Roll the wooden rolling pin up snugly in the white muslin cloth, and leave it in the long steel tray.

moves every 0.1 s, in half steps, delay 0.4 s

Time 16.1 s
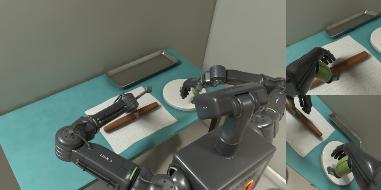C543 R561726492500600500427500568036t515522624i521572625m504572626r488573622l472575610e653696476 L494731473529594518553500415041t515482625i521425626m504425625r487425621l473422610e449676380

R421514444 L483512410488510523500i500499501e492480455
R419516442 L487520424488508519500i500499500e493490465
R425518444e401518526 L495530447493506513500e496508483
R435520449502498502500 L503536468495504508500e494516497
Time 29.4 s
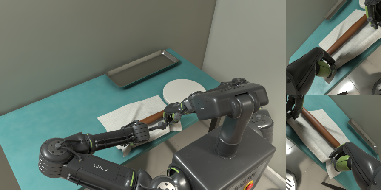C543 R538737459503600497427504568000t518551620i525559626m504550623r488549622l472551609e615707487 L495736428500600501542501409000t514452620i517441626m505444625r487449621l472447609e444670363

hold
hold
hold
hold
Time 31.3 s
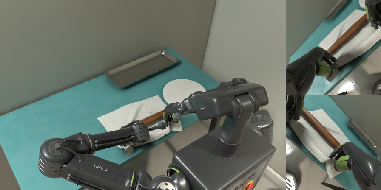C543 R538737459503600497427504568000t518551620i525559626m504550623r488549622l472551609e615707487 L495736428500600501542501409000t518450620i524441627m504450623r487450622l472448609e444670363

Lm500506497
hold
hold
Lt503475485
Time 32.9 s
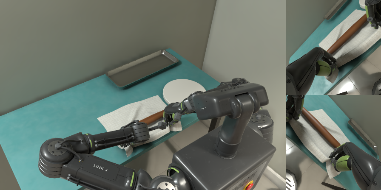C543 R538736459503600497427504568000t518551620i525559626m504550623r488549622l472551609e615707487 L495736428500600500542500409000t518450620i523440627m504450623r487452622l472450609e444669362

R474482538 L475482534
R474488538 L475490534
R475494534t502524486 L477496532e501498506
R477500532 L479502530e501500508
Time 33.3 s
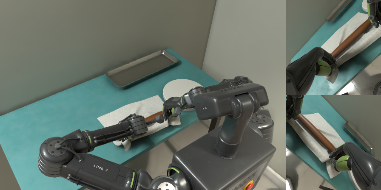C543 R536731465500600500427500568000t518551620i525559626m504550623r488549622l472551609e617704488 L492731433500600500542500409000t518450620i523440627m504450623r487452621l472450609e445667362

R479506530m501494497r500499500 L479504528e501502508
R479508528 L481506526
R480506524t501520488i495477490m500496498r500501500l500501500 L483508524t502478487i497526489m501505497r500499500l500499500
R484506522t499506497i496486495m500502500r500506500l499505500 L484508522t500493496i497515494m501499500r500495500l499495501
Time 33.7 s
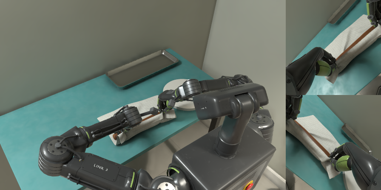C543 R531729473500600501427499568000t518551620i525559626m504549623r488549622l472551609e615703488 L486729440500600500542500409000t518450620i523440627m504450623r487452621l472450609e445667362

R486506523t498483503i498501498m500512502r499518501l499515501 L484506521t498515503i499498498m500487502r500486501l500486501
R486506521t498476504i501505498m500514502r500513500l500513500 L486506519t498523504i500492499m500486502r500482501l500487500
R486506517t497474505i499506499m500518503r500508499 L486504517t497526504i500494498m500483502r500488500l501491499
R486504517t499486502m500509501r500504499l501506499 L486502519t499514502m500492501l501493499
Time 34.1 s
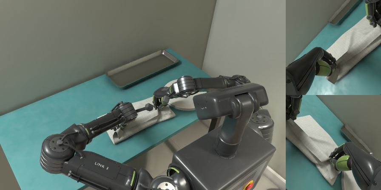C543 R526731479500600501427499568000t517551620i522560627m504549623r488549622l472551609e613703488 L482730446500600500542500409000t517450620i522440627m504450623r487452621l472450609e445668365

R486500519t500497500m500503500 L486500519t500503500m500498500
R486498521t500501500r500502500 L486498521l500497500
R486492521m500499500 L486494521t500498500i500500501
R486486521i500499500 L486486521
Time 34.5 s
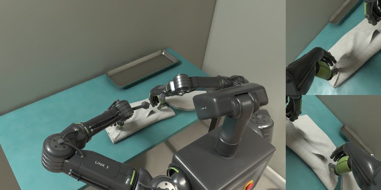C543 R522733484500600501427499568019t515530624i521565625m504563625r487564622l472565609e612704488 L479732451500600500542500409020t515470624i521434626m504436625r487434622l472436609e445669367

R488478515 L488480517
R493476507 L493476507i500501500
R505472509t500489500i500512500m500512500r500512500l500510500 L506474503504500500500e504484500
R519468516t500484500i500516500m500516500r500516500l501513500 L522470502510498501500
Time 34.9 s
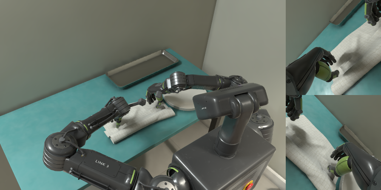C543 R519733489500600501427499568025t515527624i521567625m504567625r487567621l472569609e610704488 L475732456500600500542500409025t515473624i521433625m504433625r487434622l473431609e446670369

R541470530t500487500 L548476501518498504500
R564480545l500505500e561498496 L576490500526498505500
R581488554l500503500 L597502500532498505500
R587494557l499503500 L607510499536498504500
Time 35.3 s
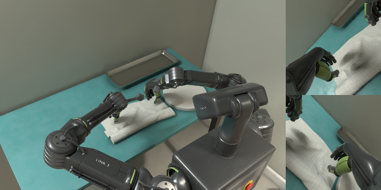C543 R518728492500600501427499568030t515524625i521569626m504569625r487570622l472572609e608701489 L474728458500600501542501409024t515473624i521434626m504433625r487434622l472431609e446668369

R587494557 L609512499536498504500e530526577
R581496554l500501500 L609512499536496504500e545530595
R558496540 L605512496536496504500e560536602
R526496517 L599512496536498504500e570542599
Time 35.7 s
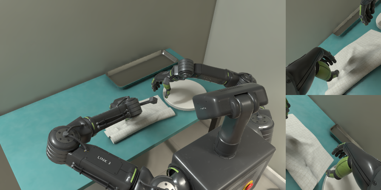C543 R530724501499600501427499568055t515512625i521582625m504582625r487582621l473583609e621700488 L488725459497598519543518412024t515473624i521434626m504434625r487434622l472431609e448668374

R506498501 L573508497526498501500e561534574
L532502497512498499500e533516535
L504498496504500500500e507506507
hold
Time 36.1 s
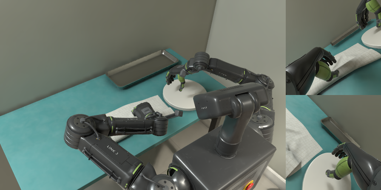C543 R547723512499600501427499568056t515511625i521582625m504582625r487582621l472585609e636698484 L511728461492589544544543421024t515473624i521434626m504434625r487434622l472431609e457675393

R498496498
L500498498t504498500i500495500m500499500
Lt527487498i501475500m500487504r500494501l500499500
Lt546468485i503453494m499462504r499473502l497490500
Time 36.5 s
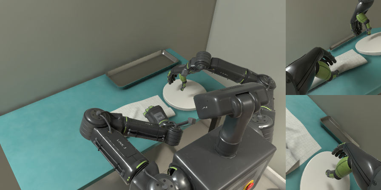C543 R547723513499600501427499568056t515511625i521582625m504582625r487582621l473585609e637698484 L520729461491583555544552427024t515473624i521434626m504434625r487434622l472431609e465679403

Lt544451469i505438477m500435491r497445493l492474496
Lt519444458i504455477m501436478r496436478l490460486
Lt496454463i502476482l491461479
Lt487473479l496474482
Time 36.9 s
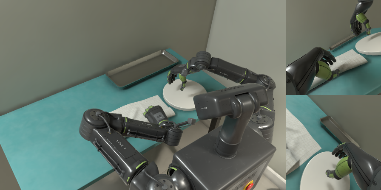C543 R547723513499600501427499568056t515511625i521582625m504582625r487582621l473585609e637698484 L520729461491583555544552427027t525469625i521425626m504430627r487432622l472431609e464679403

Li501494493m500491491r499492492
Lt494497500l500496496
L500510498i500497497
L502530500l499499498
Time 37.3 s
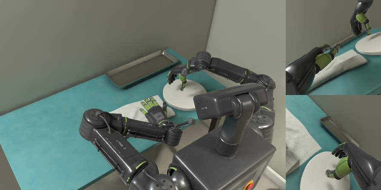C543 R547723513499600501427499568056t515511625i521582625m504582625r487582621l473585609e637698484 L520729461491583555544552427032t567407581i526363603m504356611r483364606l462389596e464679403

L504552502t499500500r500499499l499499498e507534513
L504570502t501500500l500500499e511544515
L504572500500502500500t500500499e511544513
L502558498t500499500e506544505
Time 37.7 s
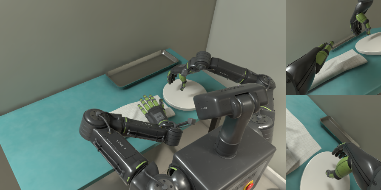C543 R547723513499600501427499568056t515511625i521582625m504582625r487582621l473585609e637698484 L520729461491583555544552427029t556396574i527357597m505347602r482356598l461377586e464680403

L502542498500500500500e500550498
L500532498e495558489
L498524496t501501500e495544489
L498510496t500500501l500500501e497520494
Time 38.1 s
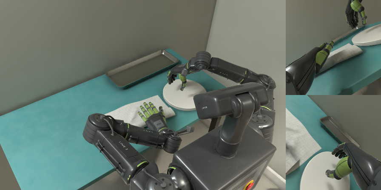C543 R547723513499600501427499568056t515511625i521582625m504582625r487582621l473585609e637698484 L521743462491583554544552427029t556396574i527356597m505347602r482355597l460377585e467688406

Ll499503504
Ll498502503
Ll498504505
hold
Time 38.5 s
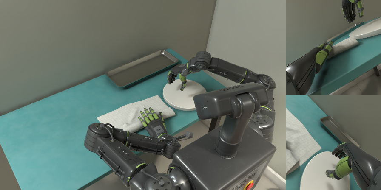C543 R547723513499600501427499568056t515511625i521582625m504582625r487582621l473585609e637698484 L521751462491583555543553427029t556396574i527356597m505347602r482355597l461375582e466699404

Ll499505506
Ll499505506
L498506500l499506507
L496508502l499507508e495516491
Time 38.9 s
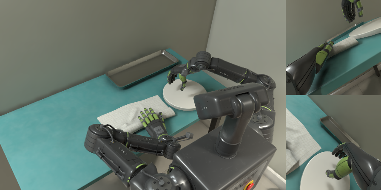C543 R547723513499600501427499568056t515511625i521582625m504582625r487582621l473585609e637698484 L521751462490583555543553427030t556396575i527356597m505347602r482355597l460373580e466699404

L491508509l499507508e487522485
L482508520l499508508e486516482
L477510532e485508484
L472510537l499506507e487502487
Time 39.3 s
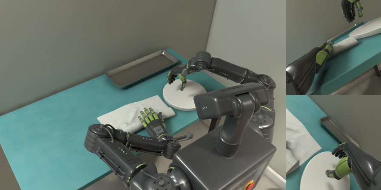C543 R547723513499600501427499568056t515511625i521582625m504582625r487582621l473585609e637698484 L521751462490583555543553427029t555396575i527356597m505347602r482355597l460375582e466699404

L470510539e489498489
L470510541l500505505e491496491
L470512541e493496493
L470512541l500504504e493498493
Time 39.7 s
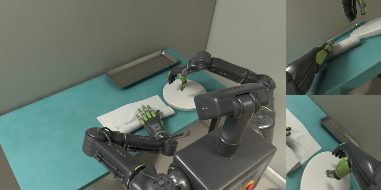C543 R547723513499600501427499568056t515511625i521582625m504582625r487582621l473585609e637698484 L518751467489583555542553427029t555396575i527356597m505347602r482355597l460379586e464701402

L472510539l500501501e496500496
L472510539
L470512541l500497497
L468516543l500495495
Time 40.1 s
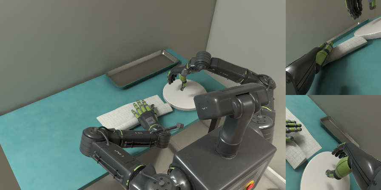C543 R547723512499600501427499568056t515511625i521582625m504582625r487582621l473585609e637698484 L511751476489583554542553427029t555396575i527356597m505347602r482355597l460382590e462699400

L468516541l500495495e502502502
L468518541
L468520541
L468520541502500498500
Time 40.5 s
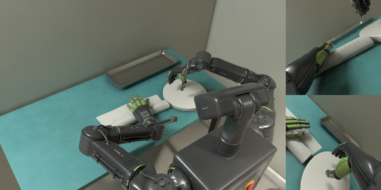C543 R547723512499600501427499568056t515511625i521582625m504582625r487582621l473585609e637698484 L506750485490584554543553426029t556396575i527356597m505347602r482355597l460382590e462697400

L468520539
L468520539t500500499e509514507
L473516529
L484504515
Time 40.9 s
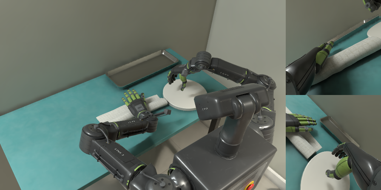C543 R548723512499600501427499568056t515511625i521582625m504582625r487582621l473585609e637698484 L499749494491584553543551426029t556396575i527356597m505347602r482355597l460377585e462696401

L496488498
L506472484
L522462464508500501500t500500501e487482489
L542472438508500503500e491490491
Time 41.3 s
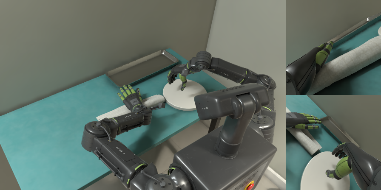C543 R547723512499600501427499568056t515511625i521582625m504582625r487582621l473585609e637698484 L494749503491585552544550425029t555396574i527356597m505347602r482355597l460377585e464695403

L554490421508500503500e489504489
L555500417506498501500e496512496
L545510430504498500500e502520500
L528520457502500502500e508520505
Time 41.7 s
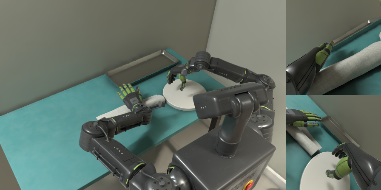C543 R547723513499600501427499568056t515511625i521582625m504582625r487582621l473585609e637698484 L495745500491584554544552427029t556396574i527356597m504347602r482355597l460377585e462693401

L514532479
L505536492500500500500
L500528496
L498518496
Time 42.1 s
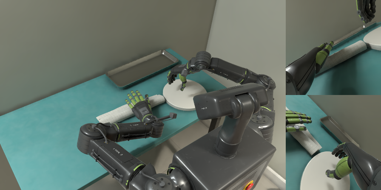C543 R547723513499600501427499568056t515511625i521582625m504582625r487582621l473585609e637698484 L506745484490581558544556430029t556396574i527356597m504347602r482355597l460377585e461695400

Ll500504505
Ll499505506
Ll499506507
L498510500l499507508
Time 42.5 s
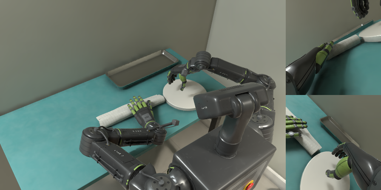C543 R547723513499600501427499568056t515511625i521582625m504582625r487582621l473585609e637698484 L508751482488580558543557430029t556396574i527356597m505347602r482355597l461374581e462699400

L496510504
L491510511l498507508
L481510524l498507508e498494500
L474510536l498508509
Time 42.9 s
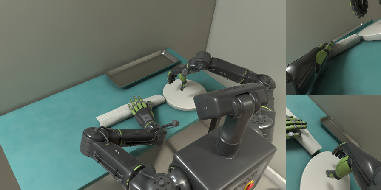C543 R547723513499600501427499568056t515511625i521582625m504582625r487582621l473585609e637698484 L507751482487580558542558430029t556396574i527356597m505347602r482355597l461374581e463700400

L472510539
L472512539
L472512539e504506502
L472514541e506504505
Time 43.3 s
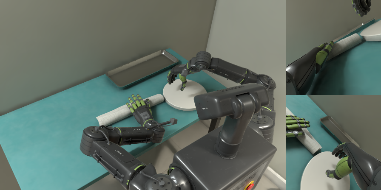C543 R547723513499600501427499568056t515511625i521582625m504582625r487582621l473585609e637698484 L505751486487580558542558430029t556396574i527356597m504347602r482355597l460376584e463699401

L472512541l500503503e507504507
L472512541l500502502e507506507
L472512539l501500501
L472512539l501499499
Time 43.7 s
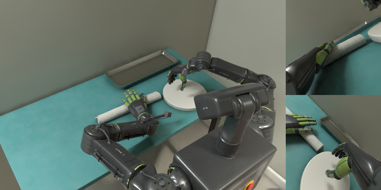C543 R547723513499600501427499568056t515511625i521582625m504582625r487582621l473585609e637698484 L499750494486580558542558430029t556396574i527356597m505347602r482355597l459380588e463697402

L470514543l501498498
L470516543l500496495
L470518543l500496495e519514514
L470520541e519514512
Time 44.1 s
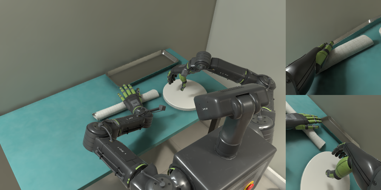C543 R547723512499600501427499568056t515511625i521582625m504582625r487582621l473585609e637699484 L493750504487581557542557429029t556396574i527356597m505347602r482355597l460381590e465696404

L472520539l500497497e522520516
L477516532
L486508517
L493496505l500500499
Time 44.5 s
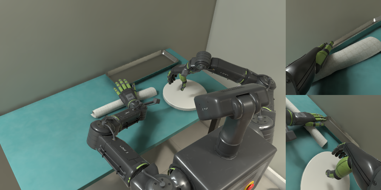C543 R547723512499600501427499568056t515511625i521582625m504582625r487582621l473585609e637698484 L487749514488581557543556429029t556396574i527356597m505347602r482355597l461380589e468696406

L496476500l500500499
L498468498l499500500
L502474496l500501500
Ll499498497
